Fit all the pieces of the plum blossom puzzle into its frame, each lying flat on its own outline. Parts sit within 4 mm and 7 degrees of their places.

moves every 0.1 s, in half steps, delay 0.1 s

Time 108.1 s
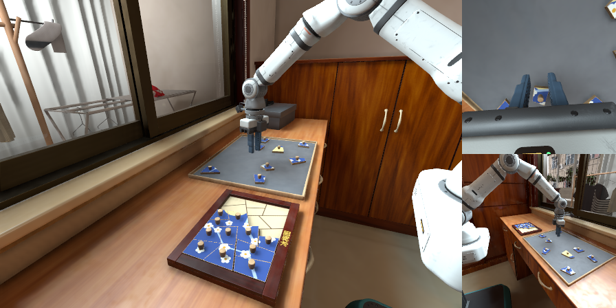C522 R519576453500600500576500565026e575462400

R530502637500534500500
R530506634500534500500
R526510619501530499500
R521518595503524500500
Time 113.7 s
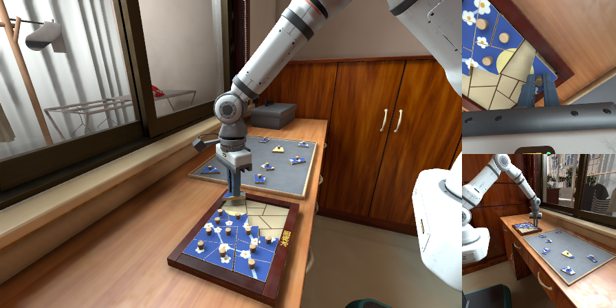C522 R497580381500600500453500588011e563456366

hold
hold
hold
R500502500
R501504501
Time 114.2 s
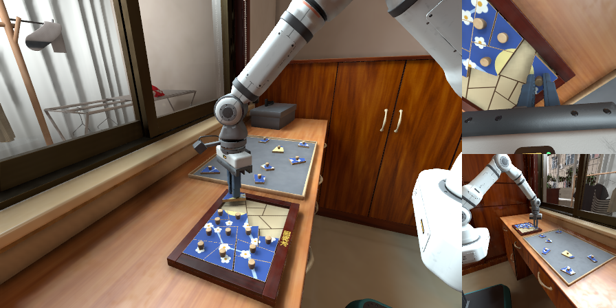C522 R497581381500600500453500588011e563457366

R501508501
R501510501
R500510500
R499508501
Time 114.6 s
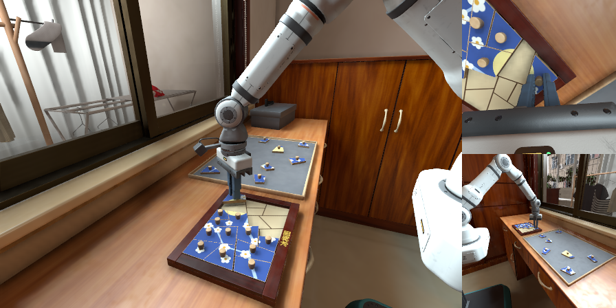C522 R497582381500600500453500588011e562458366

R500508503
R500506503
R501504501
hold
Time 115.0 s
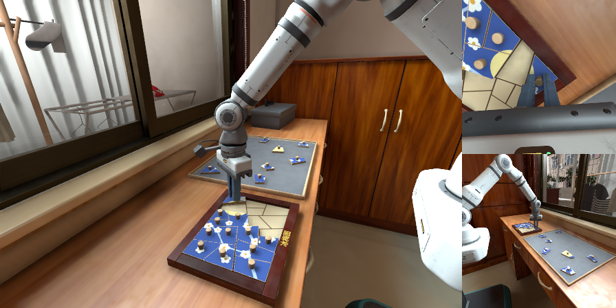C522 R497584381500600500453500588011e561459367

R500502500
hold
hold
R500502500500500500515
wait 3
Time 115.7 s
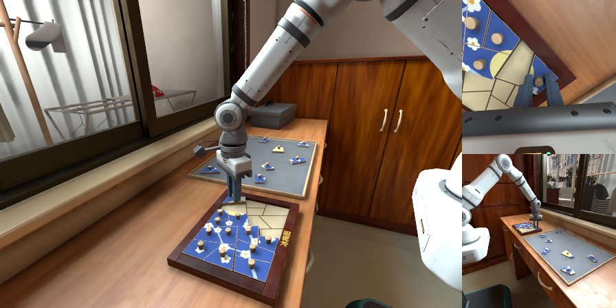C522 R497584382500600500453500588023e561459366

hold
hold
R500496500
R500486500
R503476506500502500500
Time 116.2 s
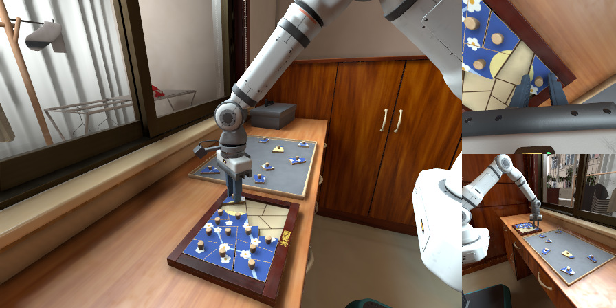C522 R497584382500600500453500588026e561459366

R508466514500506500500
R517466534500518500500
R531470559500532500500
R545482585500544500500
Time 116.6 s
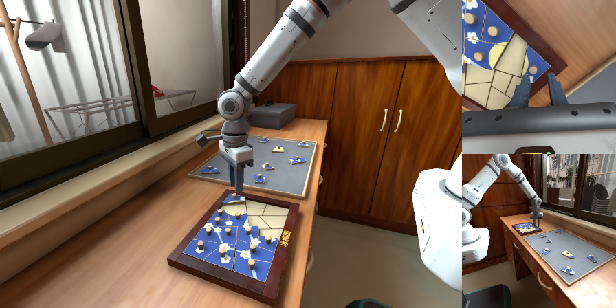C522 R499577386499600500460500592026e565455367

R555492606500552500500
R561498614501558499500
R561500617501560499500
R561498617500560500500
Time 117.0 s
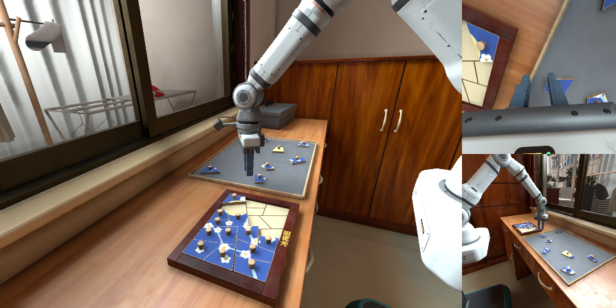C522 R510576407500600500496500600026e571453377

R562500619500560500500
R562500619501560499500
R561500617501560499500
R561498617501560499500
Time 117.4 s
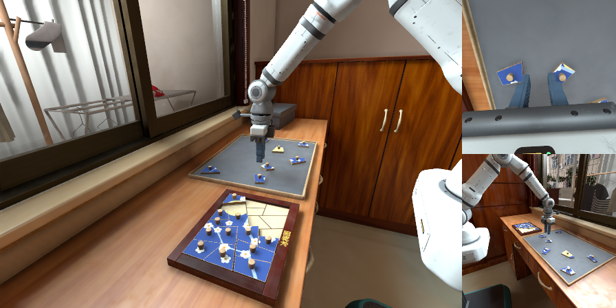C522 R521576428500600500533500594026e577453389

R561500620500562500500
R562500619500560500500
R562500619501560499500
R561500617501560499500
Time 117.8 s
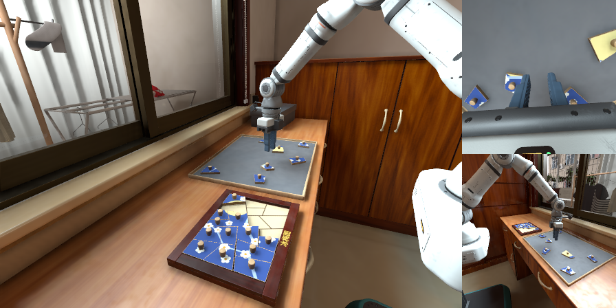C522 R535576455499600500573501569026e583457401

R558504614501558499500
R552512600500550500500
R543520579500540500500
R527522552501528499500
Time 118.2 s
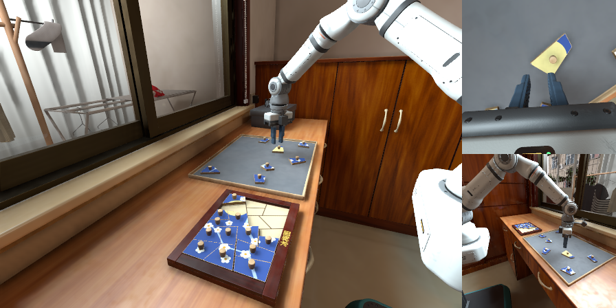C522 R546577477500600499593501537026e589463413

R513518527503514500500
R504512510
hold
R500500500500500500500
